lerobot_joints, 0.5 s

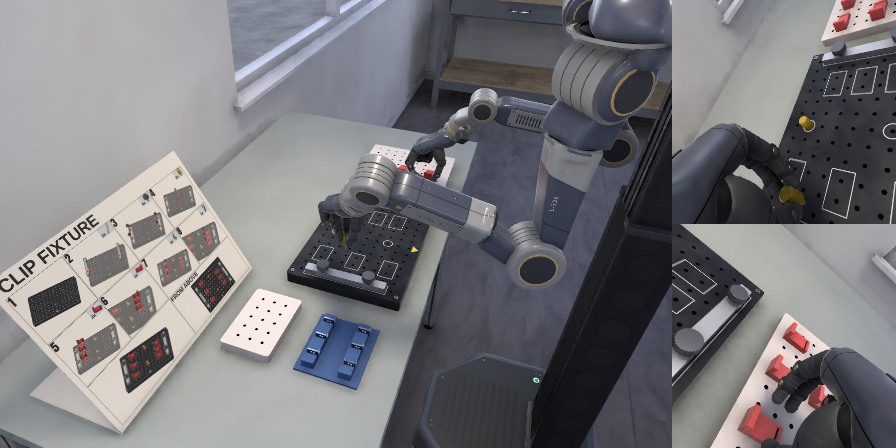R joints 0 -21 -4 117 -4 -59 5, 363 -177 44, -1 0 -100, 100 -1 -1, 31, tips 15 24 124, 24 70 125, 6 70 125, -10 40 66, -21 39 59. L joints 39 10 -26 100 36 -86 -53, 449 202 89, 2 -1 -100, -70 71 -2, 7, tips 15 -36 124, 24 -59 125, 6 -57 125, -10 -43 56, -22 -42 51. Torso joints 724. Base. Camera 196 962 709, 28 -76 -59, -94 -35 1
{"right_j1.pos": -0.1, "right_j2.pos": -21.1, "right_j3.pos": -4.2, "right_j4.pos": 116.7, "right_j5.pos": -4.4, "right_j6.pos": -59.1, "right_j7.pos": 4.9, "right_grip.pos": 33, "right_thumb_x.pos": 14.9, "right_thumb_y.pos": 23.9, "right_thumb_z.pos": 124.0, "right_index_x.pos": 23.7, "right_index_y.pos": 70.2, "right_index_z.pos": 125.1, "right_middle_x.pos": 6.0, "right_middle_y.pos": 70.3, "right_middle_z.pos": 124.9, "right_ring_x.pos": -9.7, "right_ring_y.pos": 40.1, "right_ring_z.pos": 66.0, "right_little_x.pos": -21.0, "right_little_y.pos": 39.0, "right_little_z.pos": 59.3, "left_j1.pos": 39.4, "left_j2.pos": 10.4, "left_j3.pos": -26.3, "left_j4.pos": 100.1, "left_j5.pos": 36.0, "left_j6.pos": -86.4, "left_j7.pos": -52.7, "left_grip.pos": 8, "left_thumb_x.pos": 15.1, "left_thumb_y.pos": -35.6, "left_thumb_z.pos": 124.0, "left_index_x.pos": 23.9, "left_index_y.pos": -58.8, "left_index_z.pos": 125.2, "left_middle_x.pos": 6.3, "left_middle_y.pos": -57.0, "left_middle_z.pos": 124.6, "left_ring_x.pos": -10.4, "left_ring_y.pos": -43.1, "left_ring_z.pos": 55.7, "left_little_x.pos": -22.0, "left_little_y.pos": -41.8, "left_little_z.pos": 50.5, "t1.pos": 724.5, "forward.pos": 0.0, "left.pos": 0.0, "turn_left.pos": 0.0}

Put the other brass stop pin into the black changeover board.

{"right_j1.pos": -0.1, "right_j2.pos": -21.0, "right_j3.pos": -4.2, "right_j4.pos": 116.6, "right_j5.pos": -4.4, "right_j6.pos": -59.1, "right_j7.pos": 4.9, "right_grip.pos": 32, "right_thumb_x.pos": 15.0, "right_thumb_y.pos": 23.8, "right_thumb_z.pos": 124.0, "right_index_x.pos": 23.7, "right_index_y.pos": 70.5, "right_index_z.pos": 125.1, "right_middle_x.pos": 6.0, "right_middle_y.pos": 70.1, "right_middle_z.pos": 125.4, "right_ring_x.pos": -9.8, "right_ring_y.pos": 40.6, "right_ring_z.pos": 65.8, "right_little_x.pos": -21.5, "right_little_y.pos": 39.0, "right_little_z.pos": 59.5, "left_j1.pos": 31.3, "left_j2.pos": -4.5, "left_j3.pos": -32.4, "left_j4.pos": 111.1, "left_j5.pos": 24.4, "left_j6.pos": -78.6, "left_j7.pos": -43.5, "left_grip.pos": 0, "left_thumb_x.pos": 16.3, "left_thumb_y.pos": -45.9, "left_thumb_z.pos": 120.8, "left_index_x.pos": 22.8, "left_index_y.pos": -51.8, "left_index_z.pos": 123.5, "left_middle_x.pos": 6.0, "left_middle_y.pos": -53.4, "left_middle_z.pos": 123.0, "left_ring_x.pos": -10.7, "left_ring_y.pos": -42.8, "left_ring_z.pos": 55.7, "left_little_x.pos": -21.5, "left_little_y.pos": -41.5, "left_little_z.pos": 50.7, "t1.pos": 724.5, "forward.pos": 0.0, "left.pos": -0.1, "turn_left.pos": 0.0}
